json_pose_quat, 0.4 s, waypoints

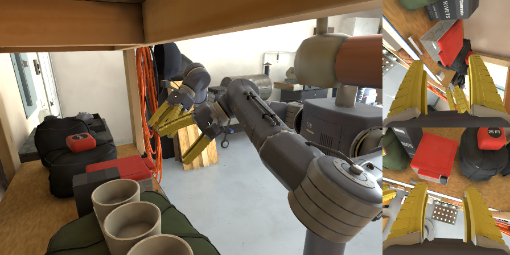R 676 -62 185, 63 32 -71, 45 -89 1, 80. L 644 85 181, 81 -11 -57, 58 1 82, 92. Camera 681 708 436, -14 -94 -31, -99 16 -3
{"right": {"position": [0.676, -0.062, 0.185], "rotation": [0.086, -0.898, -0.215, -0.373], "gripper": 0.080}, "left": {"position": [0.644, 0.085, 0.181], "rotation": [0.362, 0.642, 0.611, 0.287], "gripper": 0.092}}

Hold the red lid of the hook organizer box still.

{"right": {"position": [0.699, -0.056, 0.173], "rotation": [0.081, -0.903, -0.197, -0.373], "gripper": 0.079}, "left": {"position": [0.672, 0.073, 0.161], "rotation": [0.330, 0.586, 0.696, 0.252]}}
